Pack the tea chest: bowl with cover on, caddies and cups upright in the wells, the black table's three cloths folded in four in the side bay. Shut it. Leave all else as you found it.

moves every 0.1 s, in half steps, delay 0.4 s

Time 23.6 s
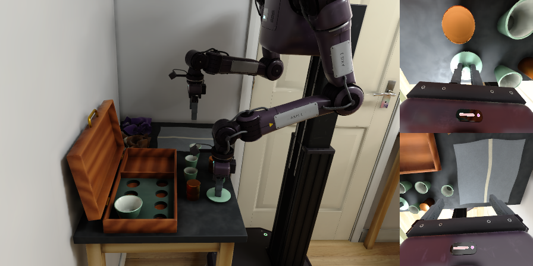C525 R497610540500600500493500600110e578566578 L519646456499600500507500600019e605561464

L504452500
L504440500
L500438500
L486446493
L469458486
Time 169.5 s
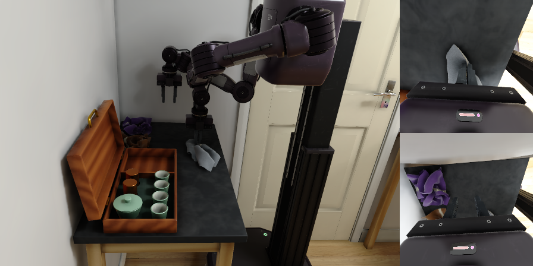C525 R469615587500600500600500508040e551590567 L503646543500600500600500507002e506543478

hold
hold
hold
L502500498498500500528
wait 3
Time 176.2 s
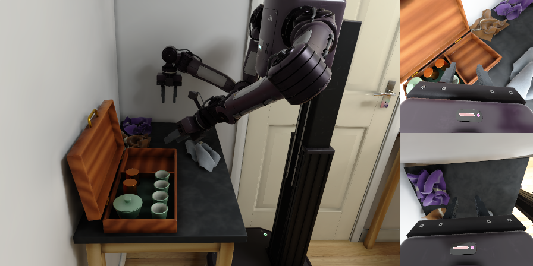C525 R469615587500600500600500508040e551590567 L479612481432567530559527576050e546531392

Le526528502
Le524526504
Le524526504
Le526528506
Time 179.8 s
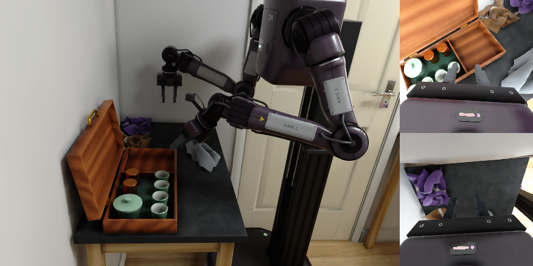C525 R469615587500600500600500508040e551590567 L484614473440577521549514586041e598583432

L516506477503488484500e441456364
L520510475503488484500e447442368
L520508475503486484500e449440396
L526508472501482480500e446430404
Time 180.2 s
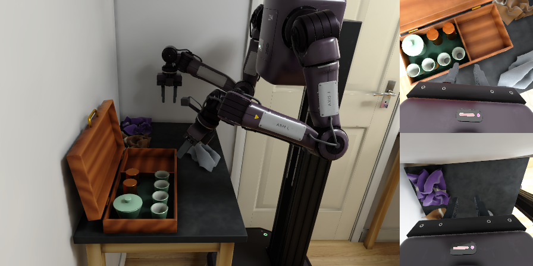C525 R469615587500600500600500508040e551590567 L488616465452587515535504593036e589588442

L532510468501478478500e446418412
L534512464499476478500e453420427
L536512464499474478500e458428445
L538512465499474478500e463434457
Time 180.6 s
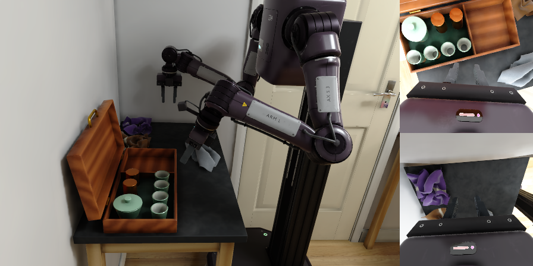C525 R469615586500600500600500508040e551591567 L491618460461591512526499597036e579577416

L540512465497474478500e468442468
L540512467497474478500e474448474
L538510468499474478500e477454480
L536510472499476480500e483464487
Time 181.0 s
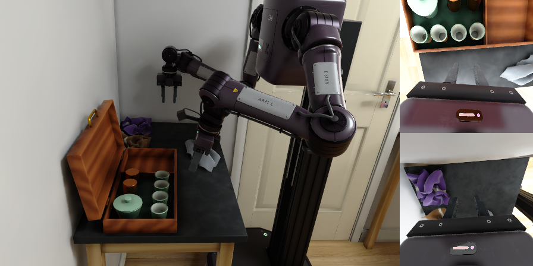C525 R469615587500600500600500508040e551590567 L497620454473596506510496599036e569560399

L530508476499482484500e487472491
L521506483499488488500e490482493
L515502491499492492500e492492497
L508500497
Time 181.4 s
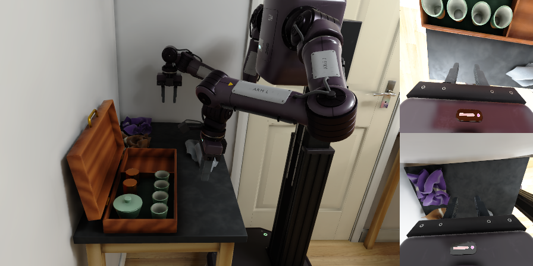C525 R469615587500600500600500508040e551590567 L506623446488599501489498599036e564548393

hold
L502498502
hold
hold
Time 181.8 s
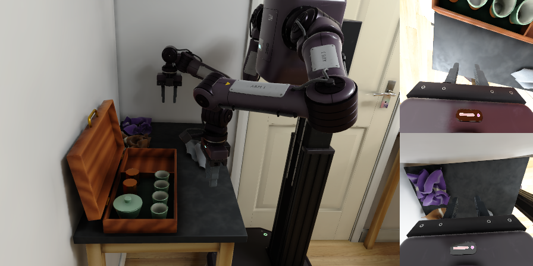C525 R469615587500600500600500508040e551590567 L511625441500600500476500597036e562543391

hold
L500498502
hold
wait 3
R500500502500496500500
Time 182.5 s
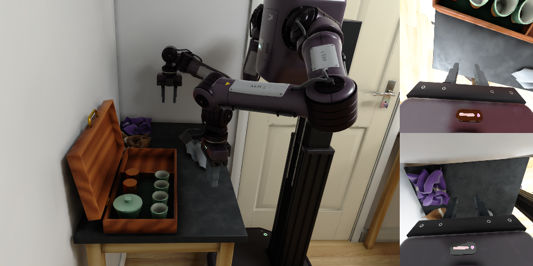C525 R469615587500600500600500508040e551590567 L512625441501600499476501597036e562543391

R498500500502490502500
R496500498502484504500
R494502498504478504500e503502508
R492502497504472504500
R490502495504464506500e505502514
R489504491506458506500e507502517
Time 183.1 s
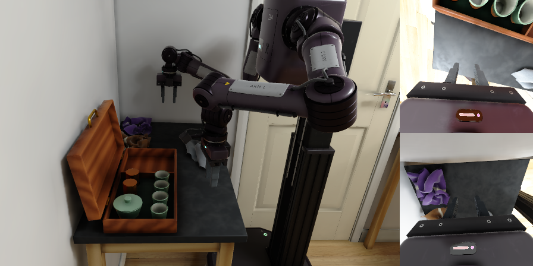C525 R468615587500600500599500510040e551590567 L511625441501600499476501597036e562543391

R489506491508454507500e507502517
R487506489507448509500e507502515
R487506487509442509500e509502515
R487506485512438507500e509502517
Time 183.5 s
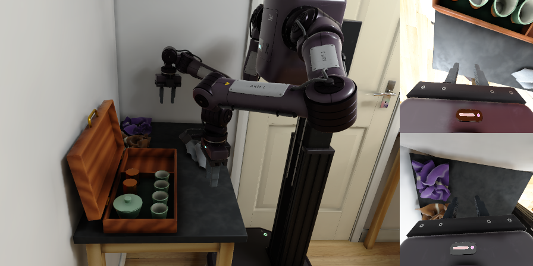C525 R466615586496600502596503529040e552591569 L511625441501600499476501597036e562543391

R485508481514434507500e509502519
R485510479516430507500e509500521
R488512475518426507500e511500519
R492514467518422505500e511500517
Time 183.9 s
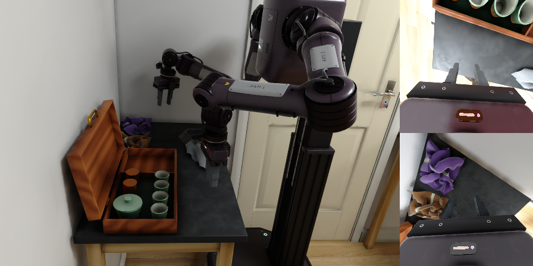C525 R463617583489599505578505562040e555591572 L511625441501600499476501597036e562543391

R501514454518420501500e511500515
R512518435518416497500e511500511
R526520418517410493500e512502505
R539522404517406489500e510502497
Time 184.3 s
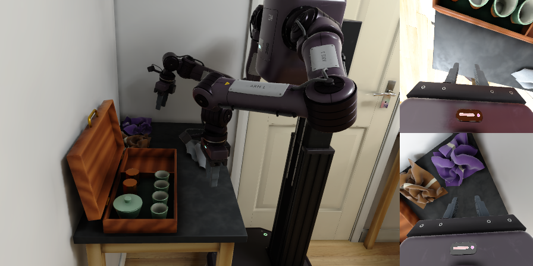C525 R460619578480598509537499593040e557591577 L511625441501600499476501597036e562543391

R551522395517404487500e511500493
R561520394515404487500e511500491
R567518398511404487500e513502491
R573516403511406487500e513502489
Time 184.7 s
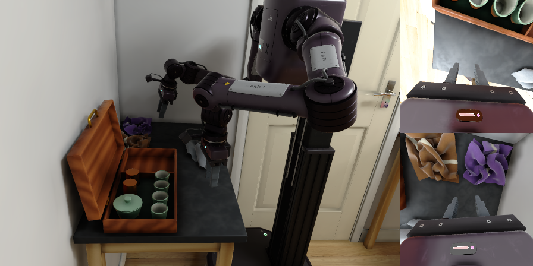C525 R461623563476597507466485593040e561592579 L511625441501600499476501597036e562543391

R576514407509408489500e511502489
R578512413507410488500e513500489
R579510423507414490500e513500489
R581506429505418492500e513500491
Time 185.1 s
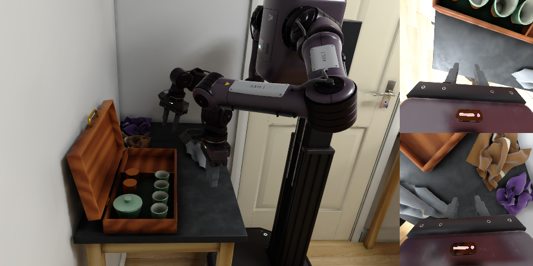C525 R472628543481598504416482552040e564592578 L511625441501600499476501597036e562543391

R576504437503424492500e511502491
R568502446503430492500e507500488
R557502456502438494500e505500488
R546502465502446494500e501500488
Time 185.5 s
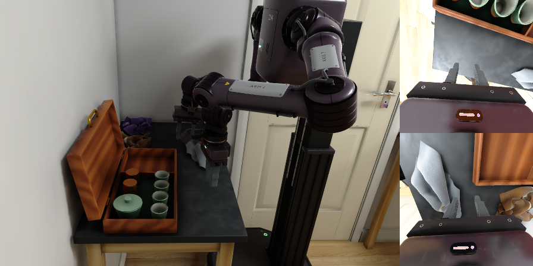C525 R491631521489599500403490476040e566592577 L511625441500600499476501597036e562543391

R540502473502452496500e499500488
R532500478502458496500e499500490
R527500482502464496500e497500490
R523498486500472498500e497500492
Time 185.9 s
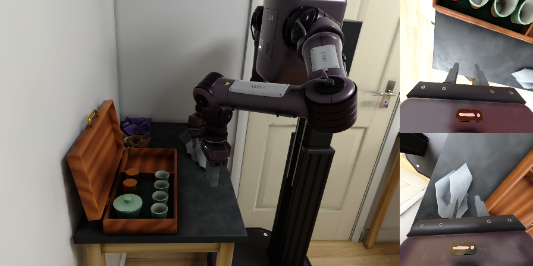C525 R504632509495600498425495434040e568592576 L512625441501600499476501597036e562543391

R517498491500480498500
R512500495500488498500
R508500499500494500500
hold
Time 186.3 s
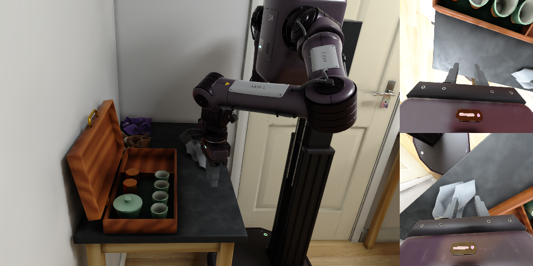C525 R513632503499600500456499410040e568592574 L511625441501600499476501597036e562543391

R500498502500500500500
hold
hold
hold
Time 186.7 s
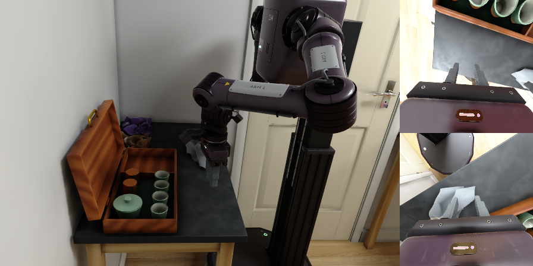C525 R516632501500600500466500406040e568592573 L511625441501600499476501597036e562543391

hold
R502500504
R502500506
hold
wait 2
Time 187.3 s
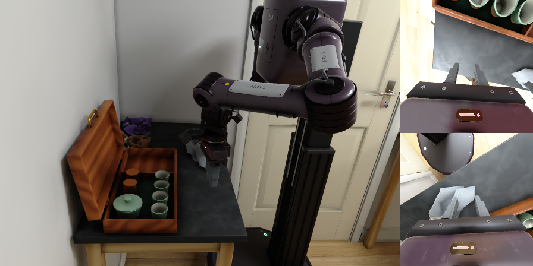C525 R515632501500600500466500406040e568592573 L511625441501600500476501597036e562543391

R502504502
R502508502
R502516502
R502524502
R502528502
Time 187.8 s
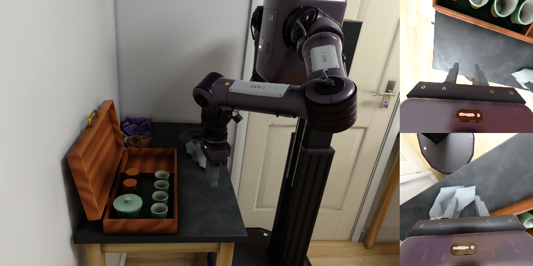C525 R515632501500600500466500406040e568592573 L511625441501600499476501597036e562543391

R502530502500500500497
R502532502
R502532502
R502530502
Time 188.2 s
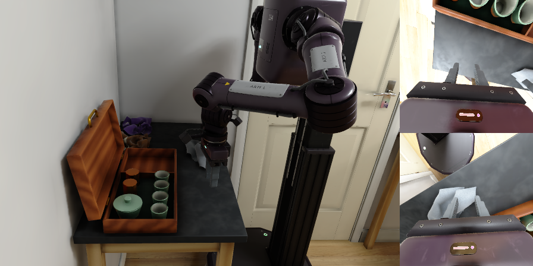C525 R515636501500600500466500406040e568592574 L511625441501600499476501597036e562543391

R502526502
R502518502
R502510502
R502504502498500502496
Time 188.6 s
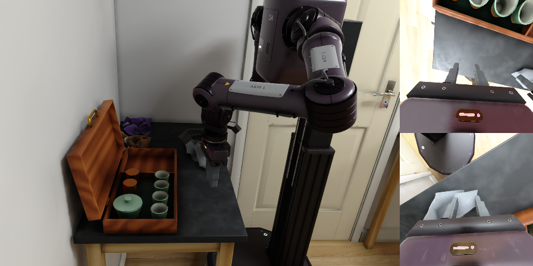C525 R515643501500600500466501406040e568592574 L511625441501600499476501597036e562543391

hold
hold
hold
hold
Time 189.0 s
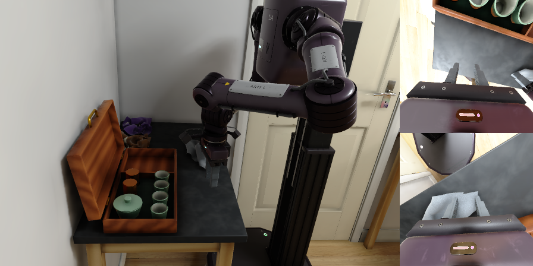C525 R515648501500600500466500406037e568592575 L511625441501600499476501597036e562543391

hold
hold
R502502502
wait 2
R502502502500500500494
hold
R502504502
hold
R502502500
hold
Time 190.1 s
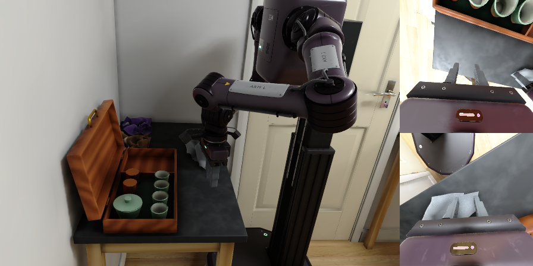C525 R515648501500600500466500406036e568592575 L511625441501600499476501597036e562543391

R500502500500500500494
hold
R502502502
hold
R502504502498500500493
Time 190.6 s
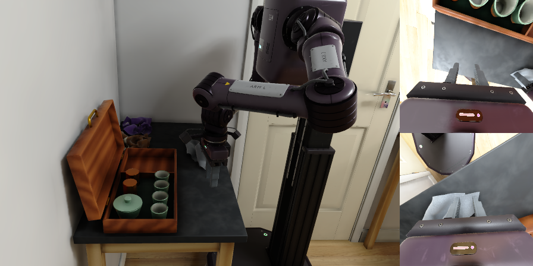C525 R515648501500600500466500406030e568592575 L511625441501600499476501597036e562543391

hold
R502502502
hold
R502502502500500500494
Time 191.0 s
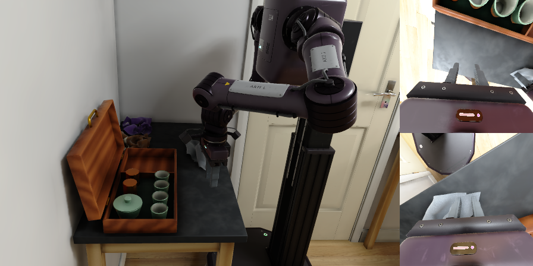C525 R515648501500600500466500406018e568592575 L511625441501600499476501597036e562543391

hold
R502504502
hold
R502502502500500500494
R502502502500500500494
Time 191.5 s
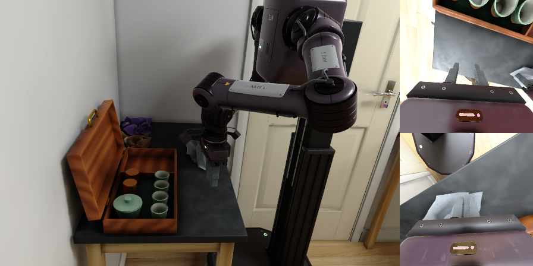C525 R515648501500600500466500406012e568592575 L511625441501600499476501597036e562543391

hold
hold
hold
hold
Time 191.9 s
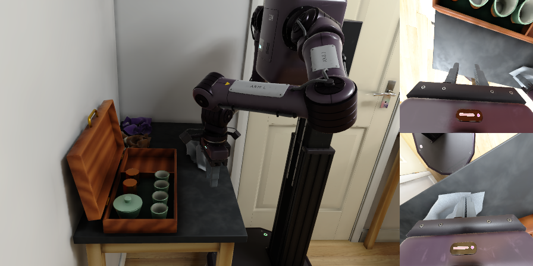C525 R515648501500600501466501406002e568592575 L512625441500600499476501597036e562543391

hold
R502504502
hold
hold
R502502502
hold
hold
hold
R502504502
hold
R502502502
hold
hold
hold
R502504502
hold
R502502502
hold
hold
hold
hold
R502504502
hold
R502502502
hold
hold
hold
hold
R502504502
hold
R502502502
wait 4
R502504502
hold
hold
R502502502
hold
hold
hold
R502504502
hold
R502502502
hold
hold
hold
R502504502
hold
hold
hold
R502498502
R502498502498500500507
R502494502
R502488502500500500513
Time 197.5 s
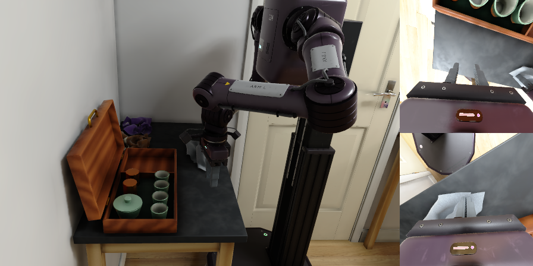C525 R515648501500600500466500406002e568592575 L512625441500600499476501597036e562543391

R502484500
R502484496502500500513
R501490492508500497500
R501498490512500495509
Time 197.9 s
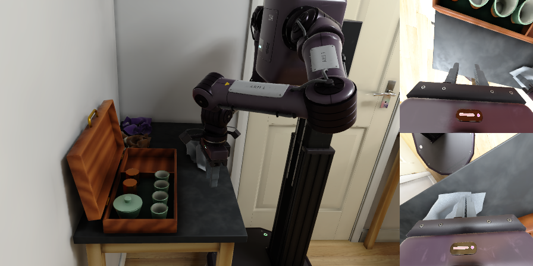C525 R515647501500600500466500406002e569592575 L511625441501600500476501597036e562543391

R501504490512498495500
R501506492510498497500
R500508496506500498500
R502512500
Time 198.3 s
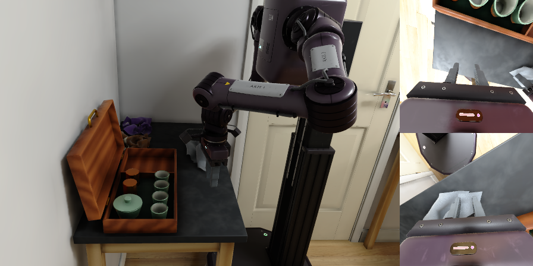C525 R515645500502600504466505406034e567592573 L512625441500600499476501597036e562543391

R502510502
R502504502
R502502502
hold
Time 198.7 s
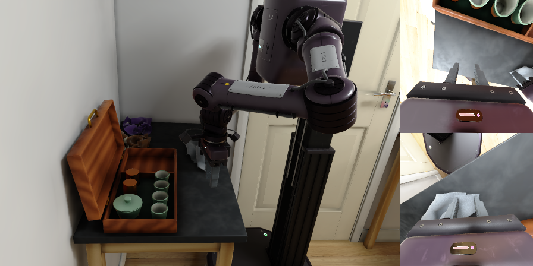C525 R515647498504599511467512406036e562592569 L511625440501600499476501597036e562543391

R502500502
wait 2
R502502502
hold
R502504502
hold
R500504498
R498502494
R497504492
R495504492
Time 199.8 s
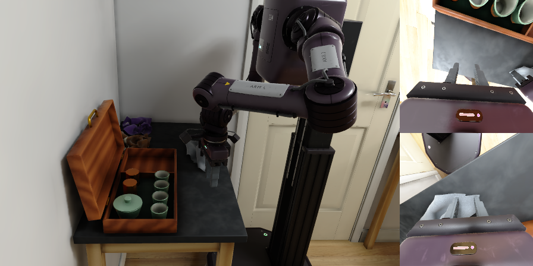C525 R515648498504599510466511406036e562592569 L512625441500600499476501597036e562543391

R497504492
R496504494
R496504494
R497504492
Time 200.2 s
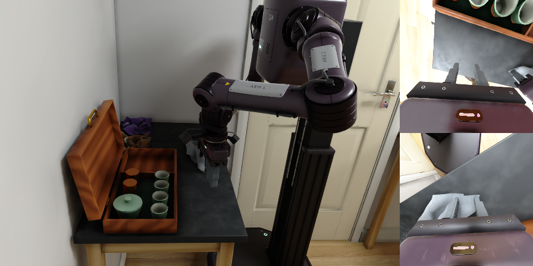C525 R514648496504599510466511406036e561592567 L511625441501600499476501597036e562543391

R497502492
R497502492
R495504492
R497504492
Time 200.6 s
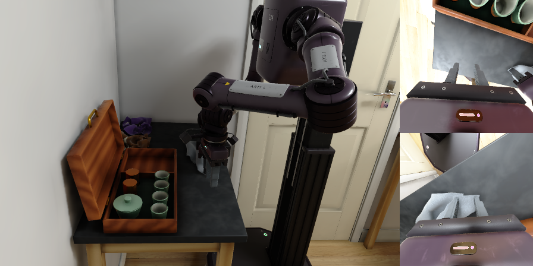C525 R513648494504599510466511406036e560591565 L512625441501600499476501597036e562543391

hold
hold
hold
R502504502500500500500
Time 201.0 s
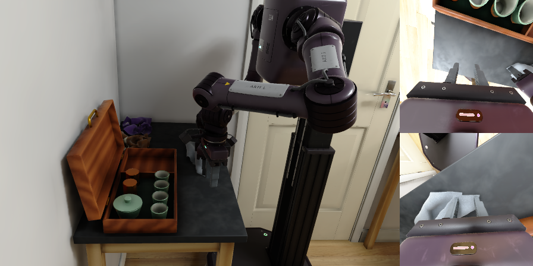C525 R512648492504599510466511406036e559591563 L511625441501600499476501597036e562543391

R502504502496500502500
R502506504494500502500
R502506504492500503500
hold
R502504502498500500500
